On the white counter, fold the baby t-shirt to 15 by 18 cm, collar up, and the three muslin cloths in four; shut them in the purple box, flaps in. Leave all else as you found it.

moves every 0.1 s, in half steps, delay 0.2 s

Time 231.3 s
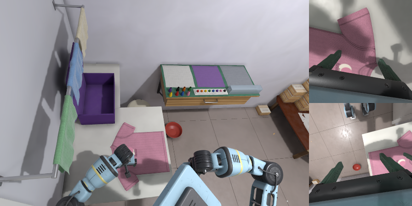C556 R572739300501600500401501488110e647698295 L490781318500600500401500489110e440737260

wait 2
R500502500 L500502500
Re500496500 Le501496498
Re502492501 Le501492498
Re503490499 Le502488496
Re502490501 Le502488496
R500502500e502488501 L500502500e502486496
Re503486499 Le502484496
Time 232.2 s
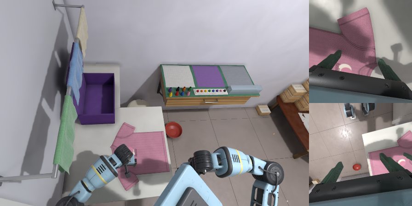C556 R572740300501600500401501488110e648696296 L490781318500600500401500489110e440735260

Re503484499 Le502482496
Re502482501 Le504480495
Re502480501 Le504478495
Re503480499 Le504476495
R500504500e503480499 Le504476495
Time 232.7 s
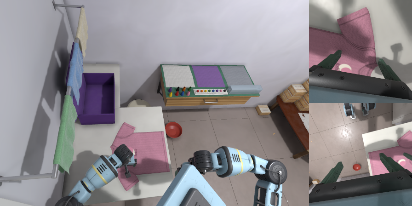C556 R572739300500600500401500488110e648691295 L491781318500600500401500489110e441730259

Re501478498 L498502499e504476495
Re501478498 Le506476496
Re501480498 Le506476496
Re501480498 L500500500e508476497
Re499478497 Le509476495
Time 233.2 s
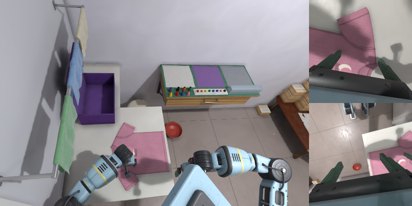C556 R572740300501600500401501488110e648685295 L490782318500600500401500489110e442723258

Re500474496 Le511472496
R500502500e498472495 L500502500e512470497
Re499474493 Le512470497
Re499476493 Le515472496
Re498472490 Le518470495
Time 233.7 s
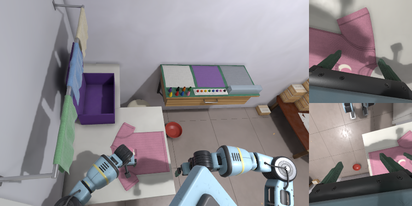C556 R572740300500600500401500488110e648679294 L490782318500600500401500489110e445715256

Re495468487 Le520466493
R503500499e494468484 L499502497e522466494
Re494468484 Le525466493
Re491470481 Le529468493
Re490474483 L500498500e527474492
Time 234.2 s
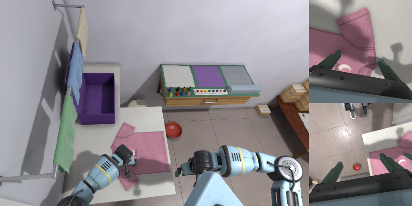C556 R572740300500600500401500488110e647670290 L490782318500600500401500489110e451707255

Re492478483 Le525480493
R500500500e493486486 Le522486494
Re495486487 L499496502e519486495
R500496500 Le515488496
L500498500
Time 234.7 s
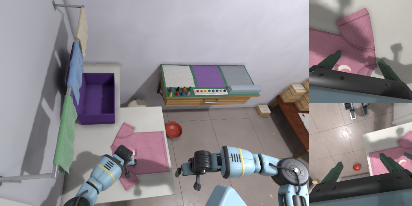C556 R572740300500600500401500488110e644665286 L490782318501600500401501489110e457701253

R500496500e497490492 L500496500e508492497
Re498492495
R499492502 L500490504502500501500
hold
hold
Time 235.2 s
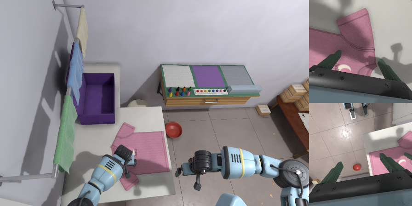C556 R572739300500600500401500488110e644664284 L490781318501600500401501489110e460700252

hold
hold
hold
R500498500 L500498500 B501499501
R499498497 L498498499 B502498501
R498498495 L498498499500502500500 B502497502
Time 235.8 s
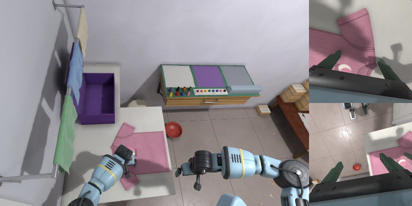C556 R572740300500600500401500488110e644664285 L491781318500600500401500489110e459700252

R499498493 L499498497 B503497502
R497498492500502500500 L498498495 B504496503
R495498491 L498498495500502500500 B504494504
R494500489500502500500 L498500495 B505493505
R497498486 L497498492500502500500 B506493505
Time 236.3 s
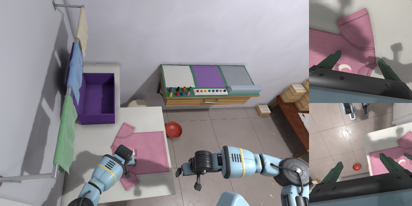C556 R572740300500600500401500488110e644663287 L490781318500600500401500489110e459700253

R496498485502502501500 L497498492 B506493505
R494498484 L494500493500502500500 B507492506
R493500482500502500500 L495500491500504500500 B508491507
R495500482500504500500 L496498489 B508490507
R493500482500504500500 L496498489500504500500 B508489507
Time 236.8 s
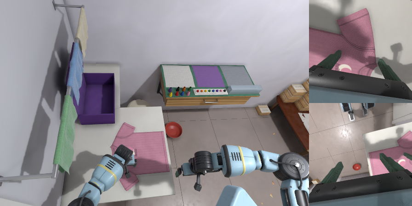C556 R572739300500600500401500487110e645663293 L490781318500600499401500489110e460699253

R492498479500504500500 L494498489 B509489508
R491498476 L495500487500504500500 B510488509
R492500477498504499500 L494500489 B510488509
R492500477 L494500489500504500500 B510488509
R492500477500504500500 L495498487 B511488509
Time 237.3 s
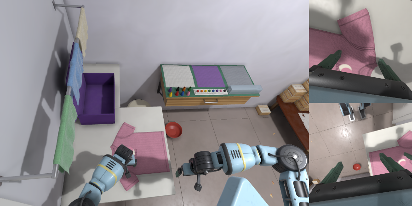C556 R572739300500600500401500488110e646663301 L491781318500600500401500489110e461699252

R490500474 L494500484500504500500 B511487509
R491500476500504500500 L493500486500504500500 B511487509
R491500476500504500500 L493500486500504500500 B511487509
R491498475500504500500 L493498486500504500500 B511486510
R491500475500504500500 L493500486500504500500 B511486510
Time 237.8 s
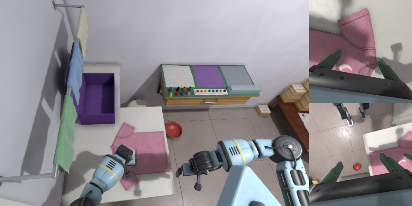C556 R572740300501600500401501488110e645662310 L491781318500600500401500489110e462698252

R491500475500504500500 L493500486500504500500 B511487510
R491500475500504500500 L495500487500504500500 B511487509
R491500476500504500500 L493500486500504500500 B511487509
R491500476500504500500 L493500486500504500500 B510487509
R491500476 L494500489 B510488509
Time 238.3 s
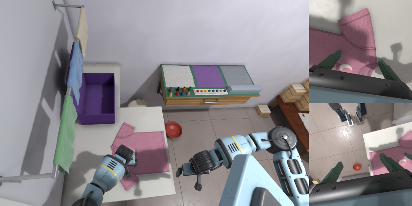C556 R573740300501600500401501488110e644662320 L492781318500600500401500490110e463698252

R491498476500504500500 L495500487500504500500 B510489508
R492498477 L494500489 B510489508
R492500479500502500500e486494496 L494500489500502500500 B509489508
R493500480500502500500e486494496 L496498489500504500500 B508489508
R495500482500504500500e488496497 L496498489 B508490507
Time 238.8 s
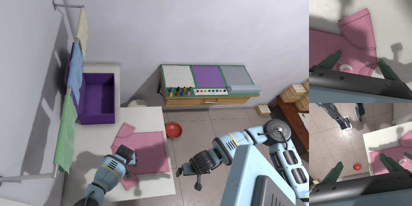C556 R573739300501600501401501488110e641662327 L492781318500600500401500489110e465697252

R495500482e487500499 L496502489500502500500 B508491506
R494500484500502500500e490500498 L495500491500502500500 B507492506
R493500486500502500500e490500498 L496500494 B506492505
R495498487500502500500e490498498 L497498492500502500500 B506493505
R497500488 L497500492 B505494504
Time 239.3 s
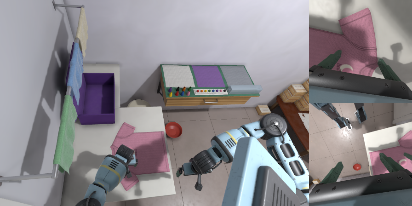C556 R573739300501600501401501488110e639661333 L492781318500600500401500490110e467696252

R496500489500502500500 L496500494500502500500 B504495504
R495500491 L497498497 B503496503
R499500493 L500500496 B503497503
R500500496 L499500497 B502497502
R499500497
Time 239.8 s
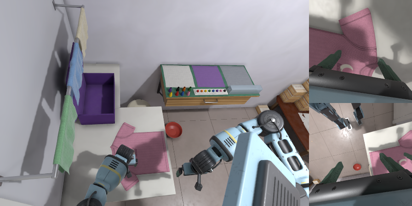C556 R573739300501600501401501488110e637661336 L492781318500600500401500490110e468696251

hold
hold
hold
L500500500
hold
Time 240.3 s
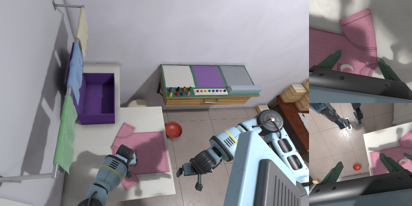C556 R573739300501600501401501488110e637661336 L492781318500600500401500489110e468696251

hold
hold
R493518506500516500495 L503498488500484500495
R486536513500532500490 L508494477500468500490
R482542516500538500500 L509494473500462500500
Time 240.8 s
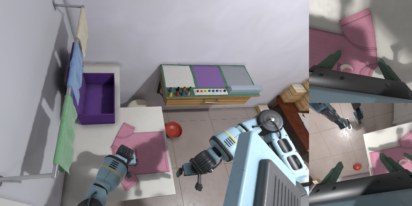C556 R573741301501600501400501492106e637662336 L492781318500600500401500485106e467696251

R484540517500538500495 L509494473500462500495
R485540515499536502500 L509496473500462500500
R485538515501534503495 L507498475500464500495
R485538515500536500500 L508498475500464500500
R484536513500536500495 L506498476500464500495
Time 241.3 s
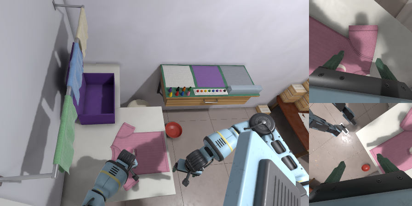C556 R568752305500600500404500526090e634670336 L495780310500600500412500452090e465696245

R486536513500534500500 L508498477500466500500
R487534514500532500495 L508498477500468500495
R487534514500532500500 L505498478500468500500
R486532512502530501496 L504500480500468500496
R488530512502530501500 L506502481500470500500
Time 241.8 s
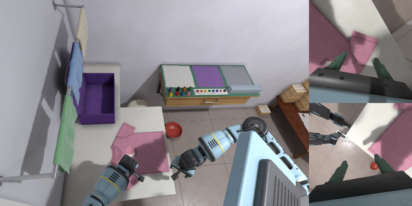C556 R564761308501600500417501556080e630677334 L497779304500600500432500427080e463696240

R489530510499530502495 L506502481500470500495
R489530510499530502500e492516494 L505500483500470500500
R489530510500530500496 L503502482500470500496
R488526512500530500500 L503504482500470500500
R489526510500530500496 L503504482500470500496
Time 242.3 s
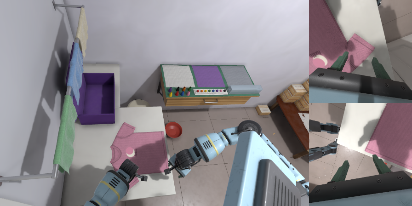C556 R561770311500600500436500577067e628682333 L498779299500600500456500410067e463697237

R490526509502528501500 L505504485500472500500
R492526509502528501496 L505506485500472500496
R491526511500530500500 L503506484501470498500
R491524511500530500495 L503506484501470498495
R492524509500530500500 L503508484500470500500
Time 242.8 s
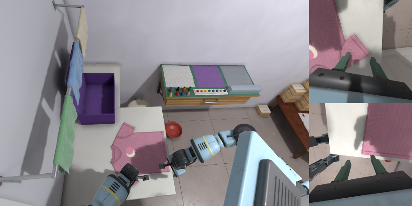C556 R558777314500600500459500591059e626688331 L499781295500600500482500402059e462697233

R492524508500530500496 L504508486500470500496
R492522508500528500500 L503508488500470500500e498498495
R492520508500526500500 L503510488500474500500
R496510505500516500500 L501506494500484500500
hold
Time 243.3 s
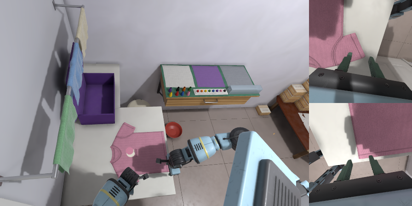C556 R556783316500600500485500599050e624693329 L500783291500600500509500400050e462698231

R500500500
R500500500502500501500
hold
R500500500500500500500
R500502500 L500502500
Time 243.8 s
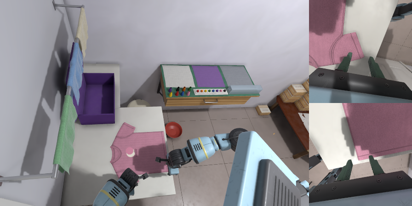C556 R556783317500600500488500599050e624694329 L500783291500600500512500401050e462698231

R500512500 L502510501
R500522500 L502520501
R502524501 L502524501
R501520503 L502522501
R500516500 L502518501
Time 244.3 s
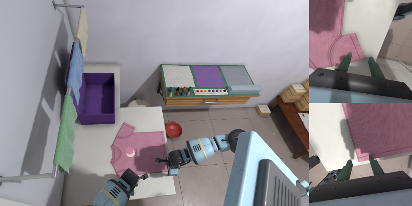C556 R556787317500600500488500599050e623696328 L500787291500600500512500401050e462700231

R500514500 L500514500
R499510502 L500510500
R500510500 L500508500
R500508500 L500506500
L500506500
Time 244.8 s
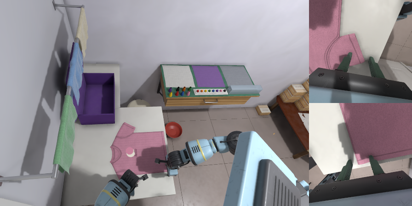C556 R556790317500600500488500599050e623698327 L500790291500600500512500401050e463701232

hold
hold
R500508500498500499496 L500504500500500500496
R500506500
hold
hold
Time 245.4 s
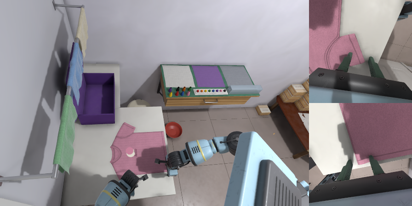C556 R556790317500600501488499599046e623698327 L500790291500600501512501401046e463701232

R503506499497500501495 L500504500497500501495
hold
L499504497498500499500
hold
R502506496498500499495 L499504497498500499495
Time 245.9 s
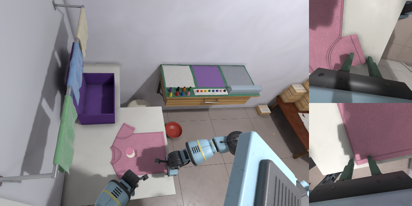C556 R556790317500600501488499599041e623698327 L500790291500600501512501401041e463702232

hold
hold
hold
R503506499498500499495 L501504498498500499495
hold
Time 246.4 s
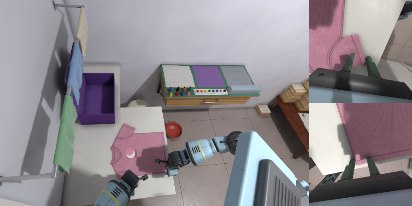C556 R556790317500600501488499599037e623698327 L500790291500600501512501401036e463701232

hold
hold
R501506498498500499495 L499504497497500501496
hold
R502506496
hold
